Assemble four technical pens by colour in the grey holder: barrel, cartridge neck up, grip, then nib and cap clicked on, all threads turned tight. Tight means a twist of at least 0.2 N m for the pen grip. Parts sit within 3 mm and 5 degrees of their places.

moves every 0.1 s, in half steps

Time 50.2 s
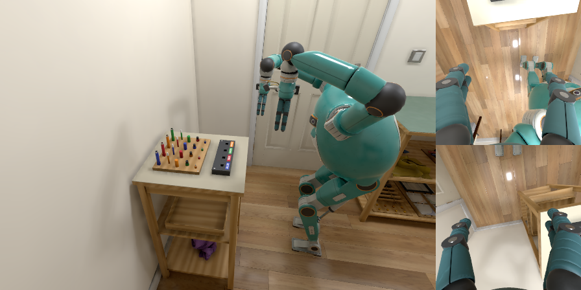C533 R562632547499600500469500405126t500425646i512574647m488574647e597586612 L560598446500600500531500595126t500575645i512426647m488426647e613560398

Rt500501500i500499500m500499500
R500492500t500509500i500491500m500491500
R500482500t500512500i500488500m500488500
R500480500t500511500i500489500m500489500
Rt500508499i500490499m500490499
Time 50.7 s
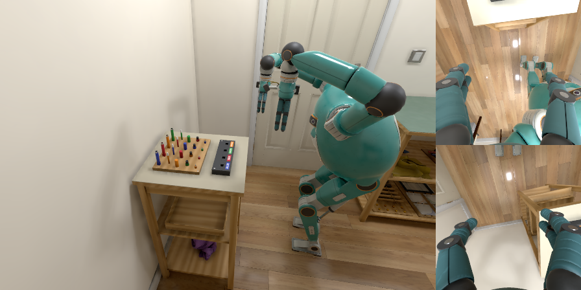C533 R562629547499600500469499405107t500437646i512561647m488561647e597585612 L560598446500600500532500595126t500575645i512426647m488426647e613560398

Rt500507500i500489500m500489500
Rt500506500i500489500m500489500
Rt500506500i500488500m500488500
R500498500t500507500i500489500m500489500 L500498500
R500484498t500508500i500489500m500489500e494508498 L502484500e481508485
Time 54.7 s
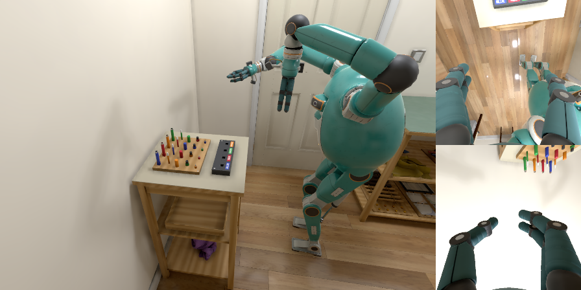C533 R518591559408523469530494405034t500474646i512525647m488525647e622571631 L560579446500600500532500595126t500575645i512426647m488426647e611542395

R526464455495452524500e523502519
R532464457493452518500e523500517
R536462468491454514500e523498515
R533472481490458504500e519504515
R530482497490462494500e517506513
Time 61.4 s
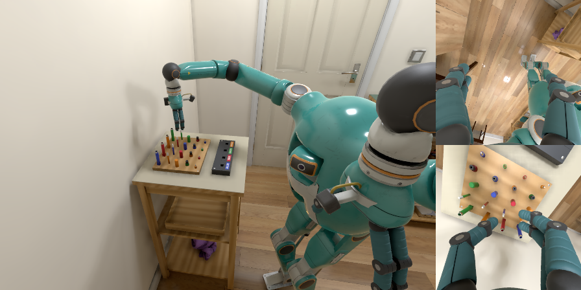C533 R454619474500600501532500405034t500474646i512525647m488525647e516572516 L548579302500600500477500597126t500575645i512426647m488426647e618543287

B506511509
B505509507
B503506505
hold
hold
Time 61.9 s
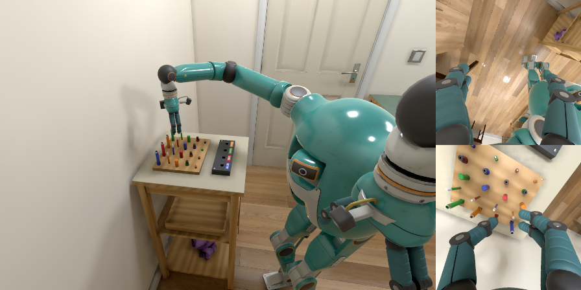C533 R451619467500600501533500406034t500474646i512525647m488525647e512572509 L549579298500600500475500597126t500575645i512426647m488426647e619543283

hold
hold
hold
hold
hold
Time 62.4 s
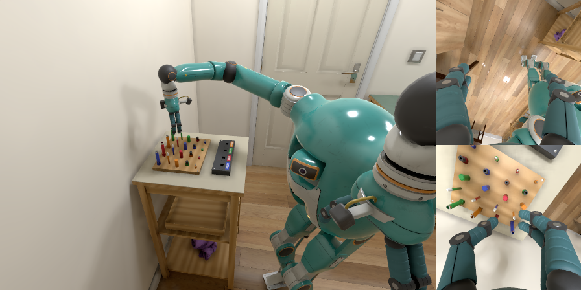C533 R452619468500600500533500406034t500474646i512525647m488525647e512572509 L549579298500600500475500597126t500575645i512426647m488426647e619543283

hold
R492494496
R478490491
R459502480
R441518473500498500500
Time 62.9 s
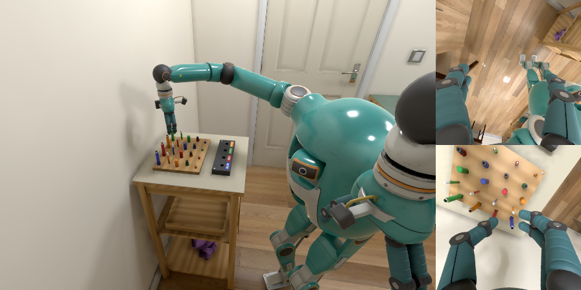C533 R445619465500600500534500406034t500474646i512525647m488525647e509572505 L549579298500600500475500597126t500575645i512426647m488426647e619543283

R429534469
R427544469500498502500
R439558473
R455566482500498504500
R474560491
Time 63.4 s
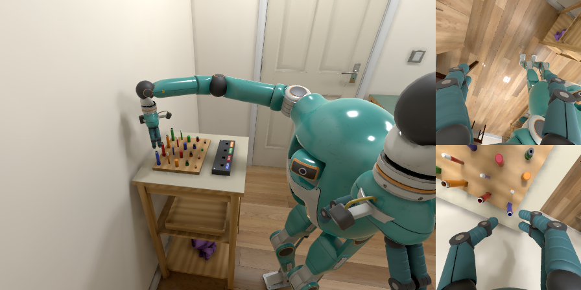C533 R430633458499600499535500407034t500474646i512525647m488525647e499580487 L549579298500600500475500597126t500575645i512426647m488426647e619543283

R490546498
R498526500
hold
hold
hold
hold
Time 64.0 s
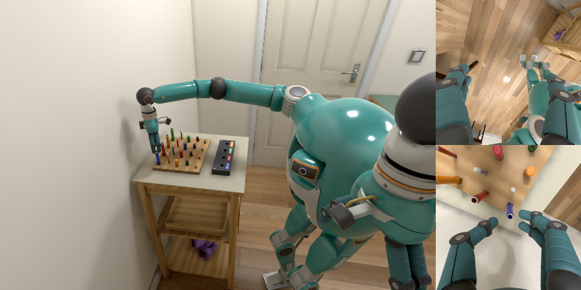C533 R429638458499600500535500406034t500474646i512525647m488525647e499583487 L549579298500600500475500597126t500575645i512426647m488426647e619543283

hold
hold
R500514500498500498500t500505500i500495500m500495500
R498530500
R498542500t500505500i500495500m500495500
R498542500t500505500i500494500m500494500
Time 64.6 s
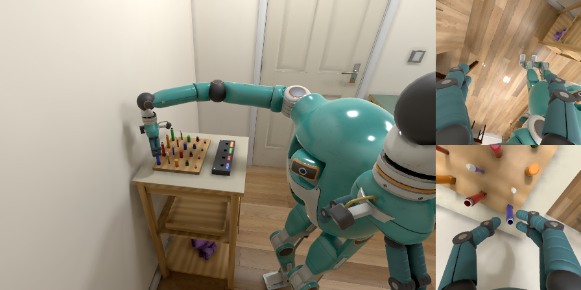C533 R429644458500600499535499406025t500479646i512520647m488520647e498585486 L549579298500600500475500597126t500575645i512426647m488426647e619543283

R500530502t500505500i500495500m500495500
R500512500t500505500i500495500m500495500
R500502500t500505500i500494500m500494500
Rt500505500i500494500m500494500
Rt500505500i500494500m500494500
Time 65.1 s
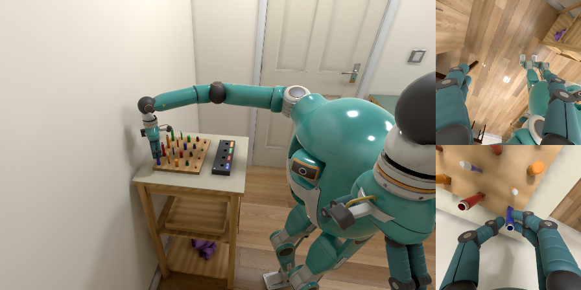C533 R428647458500600499535499406009t500486646i512512647m488512647e498587486 L549579298500600500475500597126t500575645i512426647m488426647e619543283

Rt500505500i500494500m500494500
Rt500505500i500494500m500494500
Rt500500499i500499500m500494500
Rt500503498i500497498m500498498
R500500500m500499498
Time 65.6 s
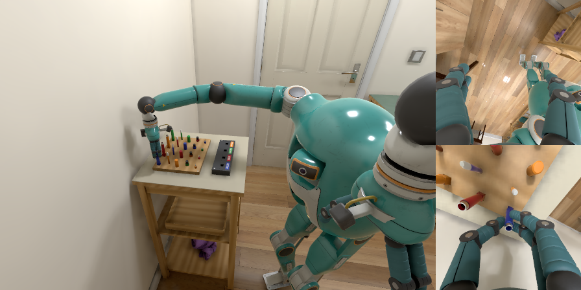C533 R428647458500600499535499406005t500487646i512510647m488508647e498587486 L549579298500600500475500597126t500575645i512426647m488426647e619543283

R500492500t500504499
R500482500
R500472500
R502462500
R508444498
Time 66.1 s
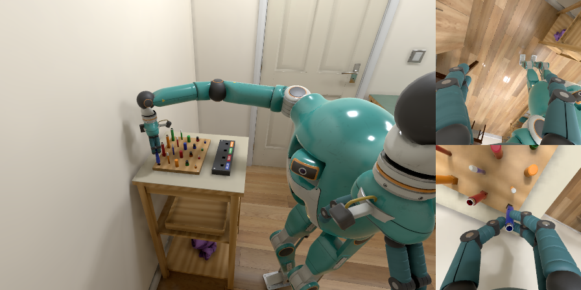C533 R429640458500600499535499406004t500488646i512510647m488509647e498585486 L549579298500600500475500597126t500575645i512426647m488426647e619543283

R518428499
R538430496
R560446495
R582468494
R596486492
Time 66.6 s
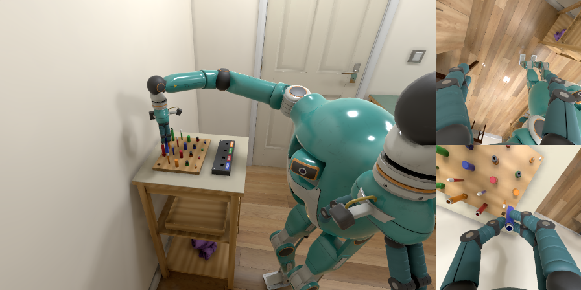C533 R444626457499600499535500407004t500488646i512510647m488509647e504577498 L549579298500600500475500597126t500575645i512426647m488426647e619543283

R602498493
R605500491
R607500491e544482554
R607500489e542480546
R607500491e542482542
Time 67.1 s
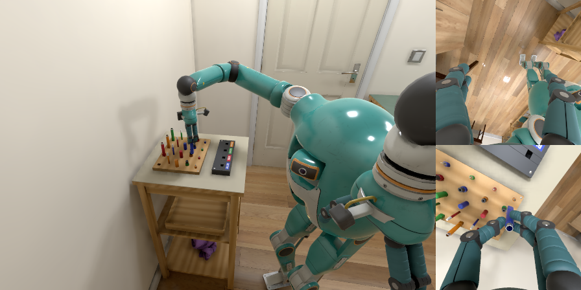C533 R473626454499600499536500407004t500488646i512510647m488509647e516573514 L549579298500600500475500597126t500575645i512426647m488426647e619543283

R605500491
R605504491
R601512491
R586526492
R568544493
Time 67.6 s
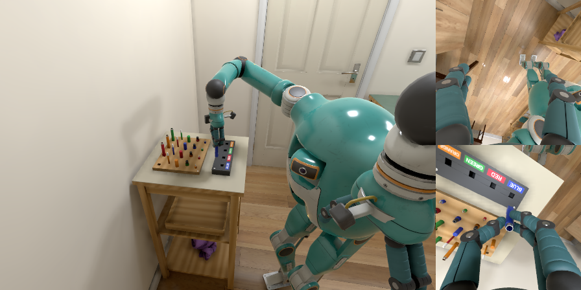C533 R498630452499600500535500406004t500488646i512510647m488509647e525570522 L549579298500600500475500597126t500575645i512426647m488426647e619542283

R540550496
R516546499
R504530500
hold
hold
hold
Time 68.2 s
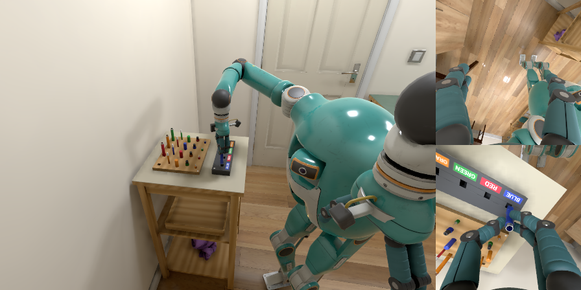C533 R502638452500600499535499406004t500488646i512510647m488509647e525572523 L549579298500600500475500597126t500575645i512426647m488426647e619542283

hold
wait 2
R500510502500502500500
R500520506500504500500
R502526504500504500500
R502528502
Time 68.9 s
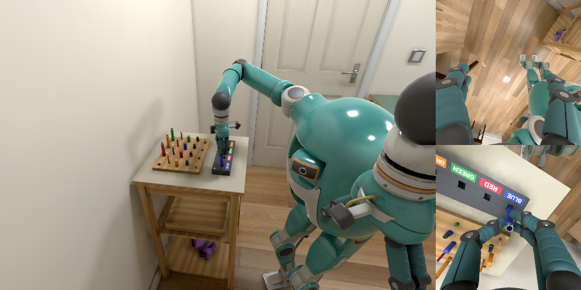C533 R502642452500600499533499406004t500488646i512510647m488509647e526573523 L549579298500600500475500597126t500575645i512426647m488426647e619542283

R502530500
R502526500
R502516498
R500506500
R500502500
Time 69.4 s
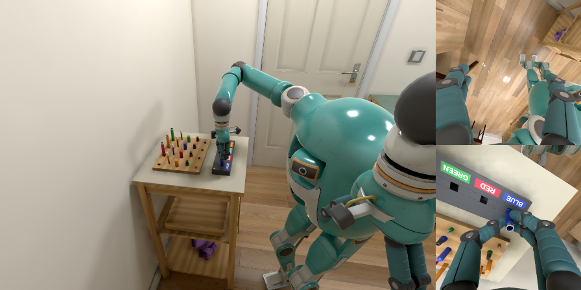C533 R502647452500600499533499406004t500488646i512510647m488509646e525576523 L549579298500600500475500597126t500575645i512426647m488426647e619542283

hold
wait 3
R500502500t500502499i500499500m500499500
R500504500t500501500i500499500m500499500
R500504500t500498500i500502500m500502500
Rt500497500i500503500m500503500
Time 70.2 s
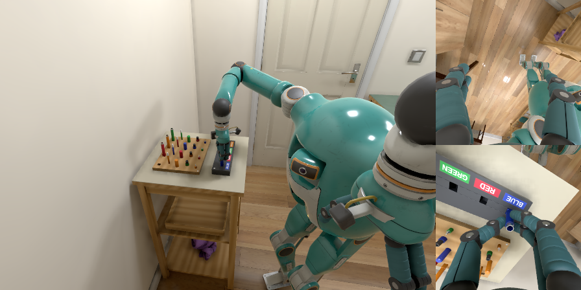C533 R502647452500600499533499406006t500488646i512511647m488510647e525576523 L549579298500600500475500597126t500575645i512426647m488426647e619542283

Rt500495500i500504500m500505500
R500498500t500492500i500508500m500509500
R500484500t500488500i500513500m500513500
R498466500
R490448504
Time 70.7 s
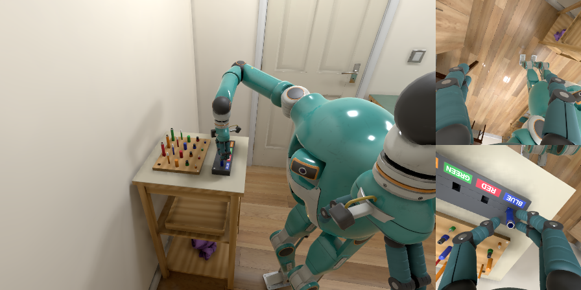C533 R502644452500600499533500406030t500476646i512523647m488522647e525575523 L549579298500600500475500597126t500575645i512426647m488426647e619542283

R476440507e508472500
R445450518
R415466526
R398482531
R394492535500498502500
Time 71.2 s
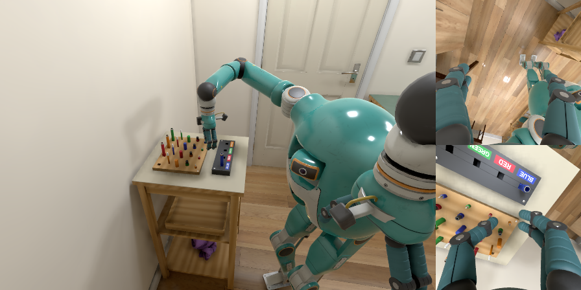C533 R486633458500600499533499406035t500473646i512526647m488525647e525572522 L549579298500600500475500597126t500575645i512426647m488426647e619543283

R394496535
R394496535
R394496533502498500500
R394496533
R394496533
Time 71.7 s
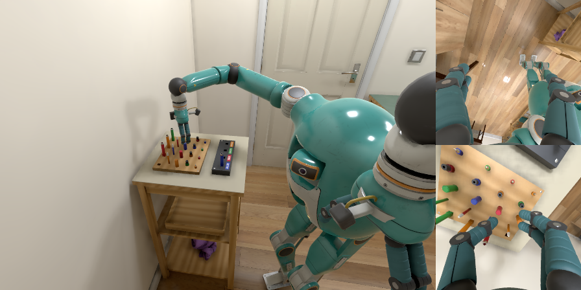C533 R457631467500600499535499406035t500473646i512526647m488525647e515576514 L549579298500600500475500597126t500575645i512426647m488426647e619543283

R396498533
R398506533
R407516530502498502500
R437530519
R468536509
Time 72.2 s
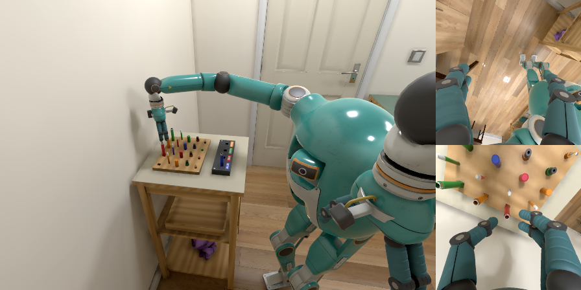C533 R433634475501600499536499407035t500473646i512526647m488525647e504581499 L549579298500600500475500597126t500575645i512426647m488426647e619543283

R488528505
hold
R500502500500500502500
hold
hold
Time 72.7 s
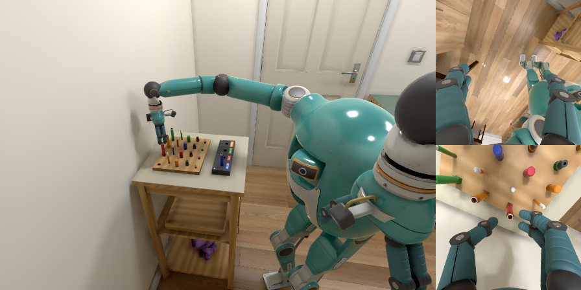C533 R432638475499600499536499407035t500473646i512526647m488525647e503583498 L549579298500600500475500597126t500575645i512426647m488426647e619543283

hold
hold
R500514500t500506500i500494500m500495500
R498528500
R498540500t500506500i500493500m500495500
R500542500t500506500i500493500m500495500
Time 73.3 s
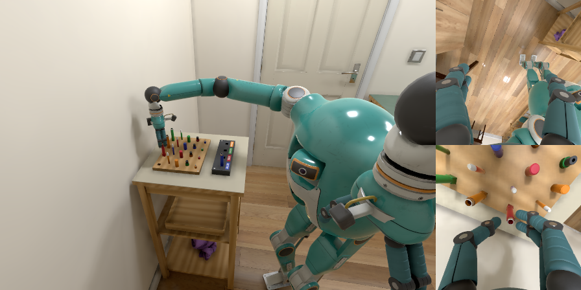C533 R431644475499600499536499407023t500479646i512520647m488520647e503585498 L549579298500600500475500597126t500575645i512426647m488426647e619543283

R502530500t500506500i500493500m500495500
R500514500t500506500i500493500m500495500
Rt500506500i500493499m500495500
Rt500506500i500493499m500495500
Rt500506500i500494500m500495500
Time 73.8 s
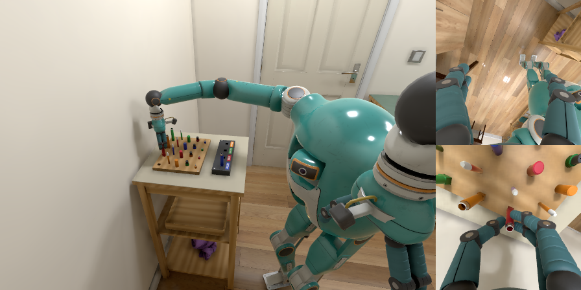C533 R431647475499600499536499407007t500488646i512510647m488513647e503587498 L549579298500600500475500597126t500575645i512426647m488426647e619543283

Rt500504500i500497500m500494500
Rt500500499i500500499m500494499
Rt500504498i500496498m500498499
hold
Rm500500499
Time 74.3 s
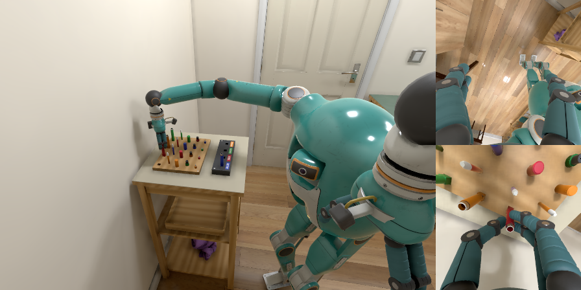C533 R431647475499600499536499407004t500489646i512510647m488511647e503587498 L549579298500600500475500597126t500575645i512426647m488426647e619543283

R500492500
R500482500m500498499
R500472500
R502462500e502476500
R506442498
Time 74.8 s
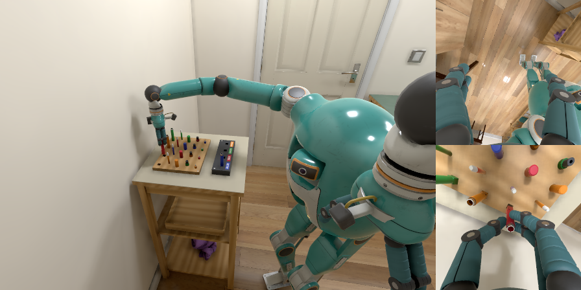C533 R432640475499600499536499407004t500489646i512510647m488511647e503584498 L549579298500600500475500597126t500575645i512426647m488426647e619543283

R516428497
R538434496
R560446495
R582466492
R597486488
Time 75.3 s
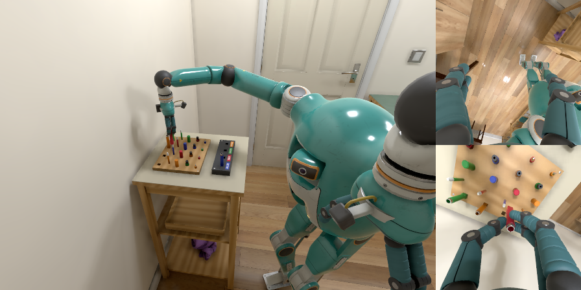C533 R447626474499600499536500407004t500489646i512510647m488511647e511575509 L549579298500600500475500597126t500575645i512426647m488426647e619543283

R603498489
R605500489
R605500489
R605502489
R605502489
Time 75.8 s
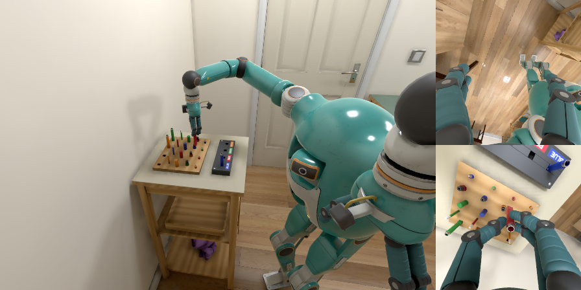C533 R475626471498600500536500407004t500489646i512510647m488511647e526571523 L549579298500600500475500597126t500575645i512426647m488426647e619543283

R605502487
R603504487
R601510489
R588528492
R568544493
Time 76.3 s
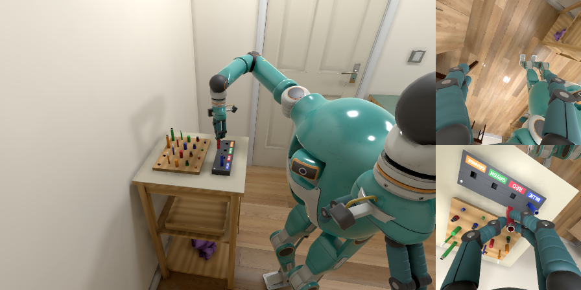C533 R501631468499600500536500407004t500489646i512510647m488511647e540566531 L549579298500600500475500597126t500575645i512426647m488426647e619543283

R540550496
R514544499
R502528500
R500512500
hold
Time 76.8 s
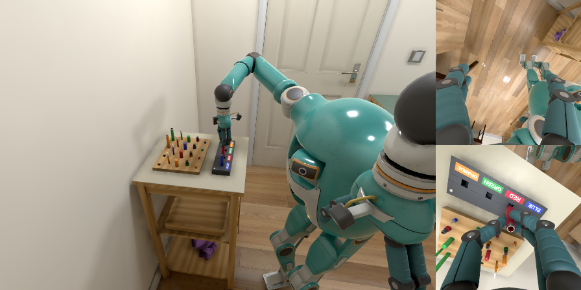C533 R504639467499600500536500407004t500489646i512510647m488511647e541567531 L549579298500600500475500597126t500575645i512426647m488426647e619543283

hold
hold
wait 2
R502508498500504500500
R504518496500506500500
R504524498500504500500
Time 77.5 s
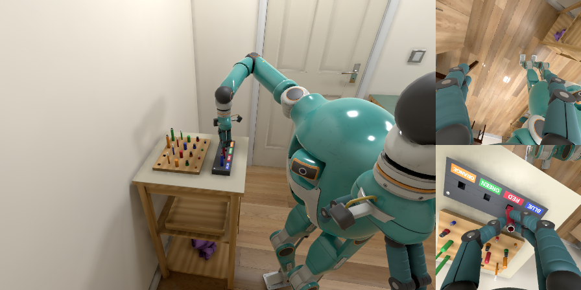C533 R505641467499600499533500406004t500489646i512510647m488511647e541568531 L549579298500600500475500597126t500575645i512426647m488426647e619543283

R502526502
R500528502
R500526500
R500516500
hold
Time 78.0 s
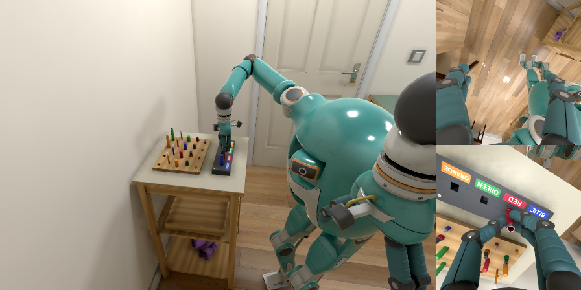C533 R505647467499600499533500406004t500489646i512510647m488511647e539570531 L549579298500600500475500597126t500575645i512426647m488426647e619543283

hold
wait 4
R500504500t500502500i500499500m500499500
R500506500t500501500i500499500m500499500
Rt500498500i500501500m500502500
Rt500497500i500503500m500503500
